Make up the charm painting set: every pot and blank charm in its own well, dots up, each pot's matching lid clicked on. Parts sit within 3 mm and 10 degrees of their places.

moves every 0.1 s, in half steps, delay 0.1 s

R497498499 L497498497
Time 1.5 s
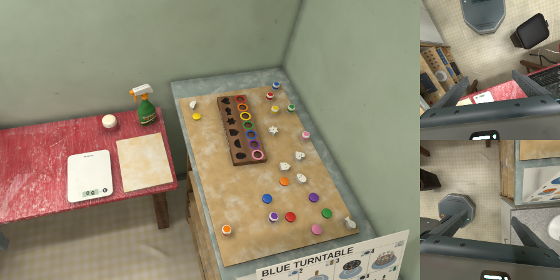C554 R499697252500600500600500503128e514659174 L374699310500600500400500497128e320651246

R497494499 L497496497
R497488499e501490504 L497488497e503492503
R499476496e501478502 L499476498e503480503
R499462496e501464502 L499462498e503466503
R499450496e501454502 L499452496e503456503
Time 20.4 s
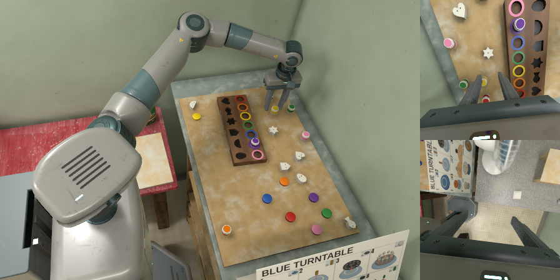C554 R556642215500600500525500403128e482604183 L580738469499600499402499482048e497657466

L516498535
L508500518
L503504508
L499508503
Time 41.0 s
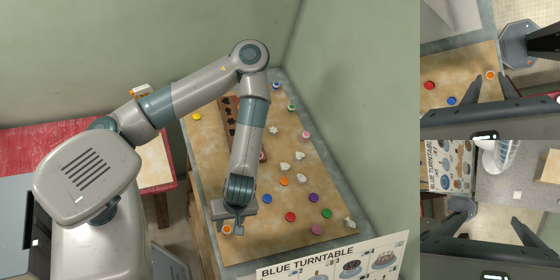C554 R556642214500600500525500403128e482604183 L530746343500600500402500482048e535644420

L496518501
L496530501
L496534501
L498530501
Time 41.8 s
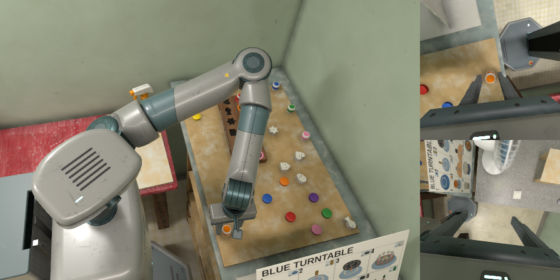C554 R556642214500600500525500403128e482604183 L530753343500600501402500482030e537650419

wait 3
L498498501500500500496
hold
hold
L499486511e491486511
L502470525e479474530
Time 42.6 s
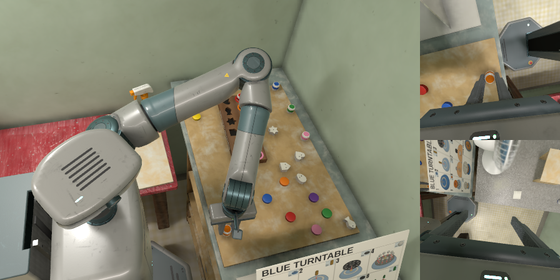C554 R556642214500600500525500403128e482604183 L530753343500600501402500482029e537649419

L508438561e447452573
L513418599e415448609
L518422640e385460645
L521444666500500500500e368488657
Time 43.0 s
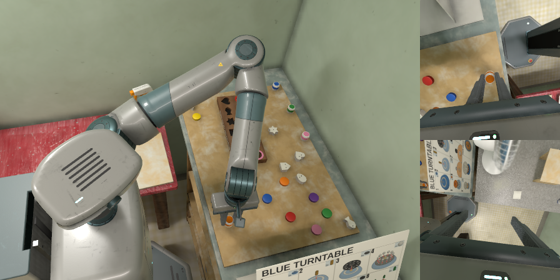C554 R556642214500600500525500403128e482604183 L532741356500600500402500482029e525642435

L523470678e362514653
L525486684e359530639
L525496684e362538621
L525500686e364542603
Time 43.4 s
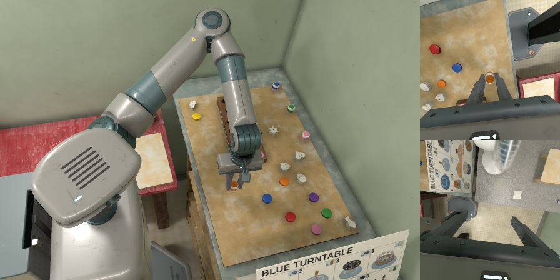C554 R556642215500600500525500403128e482604183 L536737382500600499402500482029e501645460

L525500686e371542586
L525500686e378542571
L526500688e392540556
L528500687e409536542
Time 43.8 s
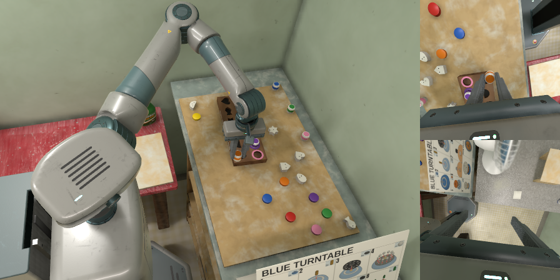C554 R555642215500600500525500403128e482604183 L540737413500600499402500482029e479652473

L528500687e422534533
L527500685e438528523
L525500679
L524500671
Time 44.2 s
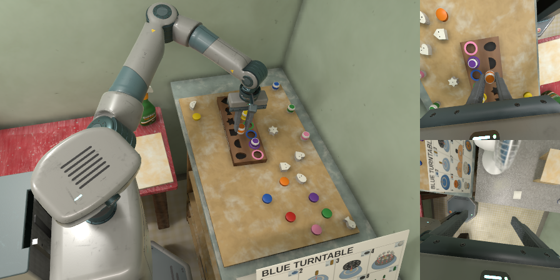C554 R556642215500600500525500403128e482604183 L545737443500600499402500482029e467658478

L522500651
L519500629
L515500599
L511498570
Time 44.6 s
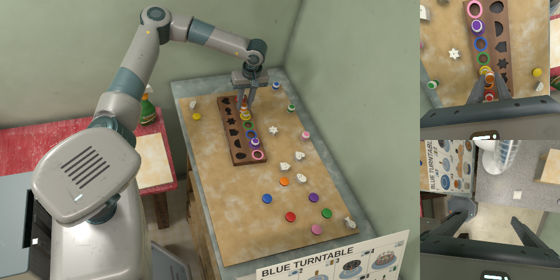C554 R556642215500600500525500403128e482604183 L549738468500600499402500482029e465661479

L506498542
L503498520e508494497
L501504508
L501508502
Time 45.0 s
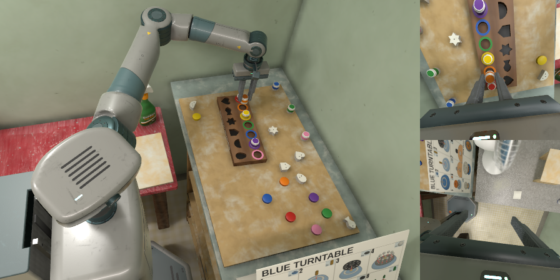C554 R556642215500600500525500403128e482604183 L550738475500600500402500482029e465661479

hold
hold
hold
hold
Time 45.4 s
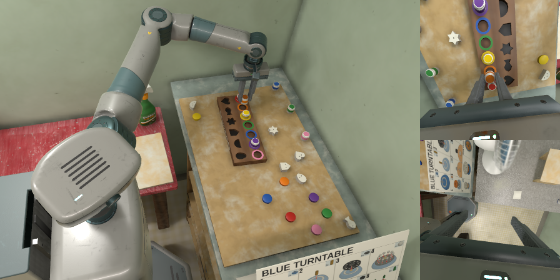C554 R556642215500600500525500403128e482604183 L550739476500600500402500482029e466661479

hold
hold
L499498496
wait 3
L497508497
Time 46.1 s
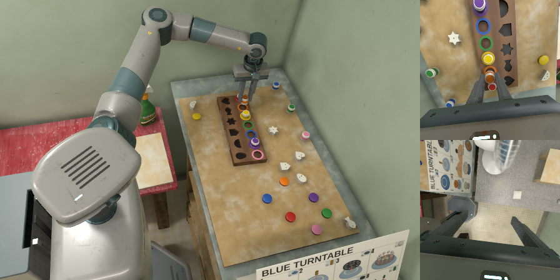C554 R556642215500600500525500403128e482604183 L550739475500600500402500482029e466661479

L497520497
L497532497
L497536499
L497534499
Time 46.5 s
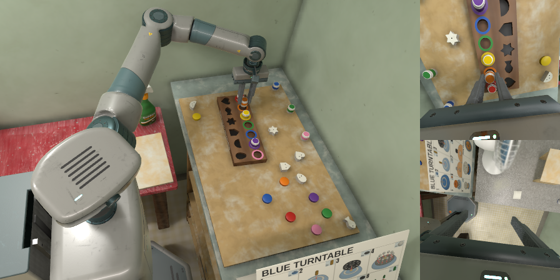C554 R556642215500600500525500403128e482604183 L550744475500600500402500482029e466663479

L497528499
L497520499
L497514499
L497510499
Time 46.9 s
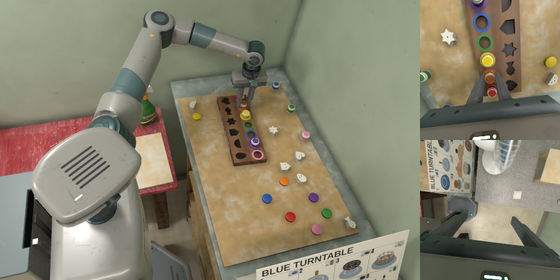C554 R556642215500600500525500403128e482604183 L550748475500600500402500482029e466664479

hold
hold
hold
L500498500500500500510
L499494498500500500508
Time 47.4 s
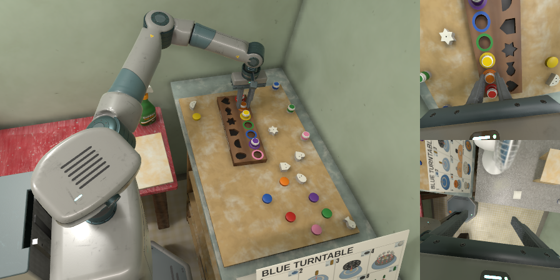C554 R555642215500600500525500403128e482604183 L550749475500600500402500482034e466664479

L499482498
L499468498
L505450496500502500500
L518442490500508500500e520472491
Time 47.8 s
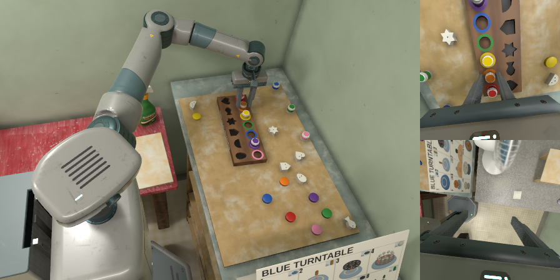C554 R556642215500600500525500403128e482604183 L550746475500600500402500482037e466663479

L550452472504520501500
L584470455507534502500
L618488437511548501500
L641496425513558500511
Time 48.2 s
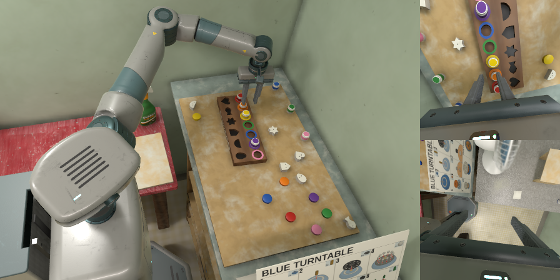C554 R555642215500600500525500403128e482604183 L559739470500600503400500494037e478658475

L652498419512562498500e649488428
L655496416511564496500e647492418
L652496419511562494500e635498414
L644496421513560494500
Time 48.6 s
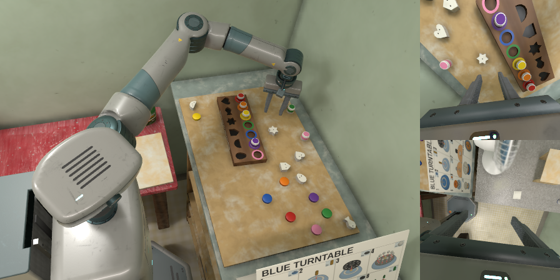C554 R556642215500600500525500403128e482604183 L584739457502600509404499529048e503657462

L629496431510552492500
L611496441508544493500
L583500457506534494500
L558504472504524494500
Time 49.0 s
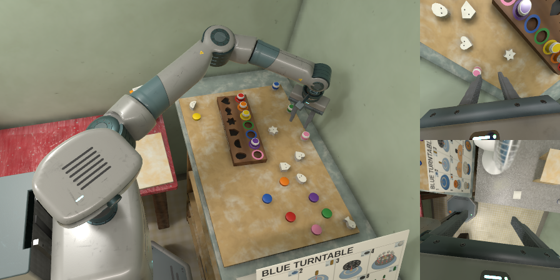C554 R556642214500600500525500403128e482604183 L606738446508599513417499556048e518659450

L533518485503514497500
L516530492501508497500
L505534496
L500528500
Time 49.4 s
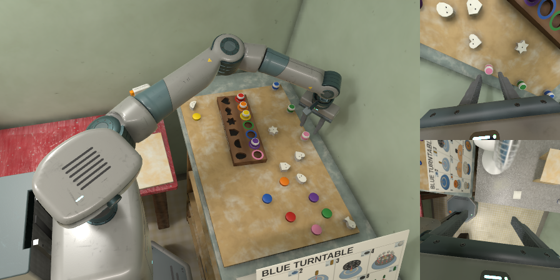C554 R556642214500600500525500403128e482604183 L612742442511599513423500563048e522662447

L498516501
hold
hold
hold
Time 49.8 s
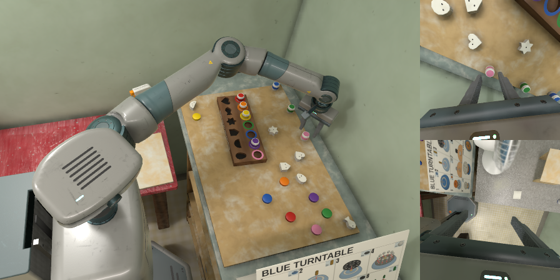C554 R556642214500600500525500403128e482604183 L612745442511598513423500564048e522663447

hold
hold
L497498503
hold
L497498503
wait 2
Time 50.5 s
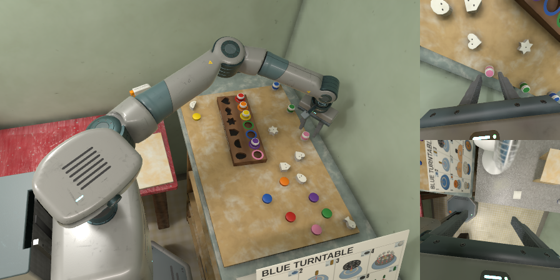C554 R556642215500600500525500403128e482604183 L612745443511598513423500564048e522663447

L496508501
L496520501
L496532501
L498536501
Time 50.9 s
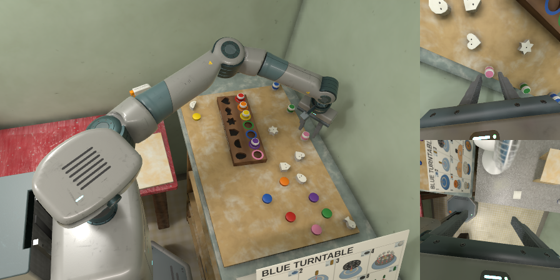C554 R556642214500600500525500403128e482604183 L612748443511598513423500564048e522664447

L498530501
L498520501
hold
L497504499500500500478
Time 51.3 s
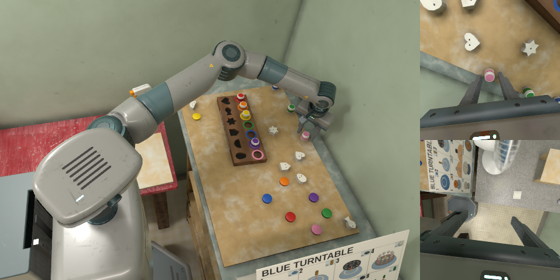C554 R556642215500600500525500403128e482604183 L612752443511598513423500564048e522666447

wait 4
L496498501500500500496
hold
hold
L489486498500496500500
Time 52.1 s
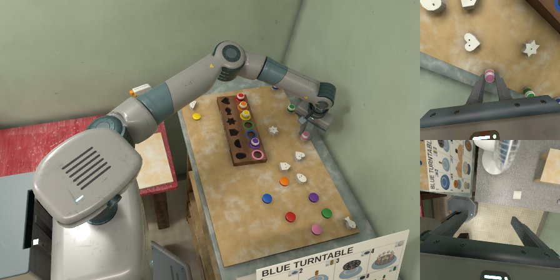C554 R556642214500600500525500403128e482604183 L612752443511598513423500564029e522667447

L476470491499490498500
L445438474499474498500e469444521
L409414455500456500500
L372418436500438500500
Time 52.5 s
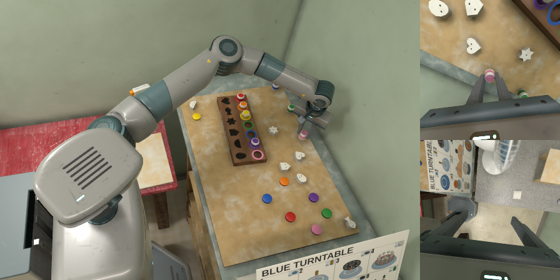C554 R556642215500600500525500403128e482604183 L603742438510598515413501550029e517659451

L348442425499428503500
L338470422499424503500
L341488423499424503500e451460525
L358496430499432503500e463468517
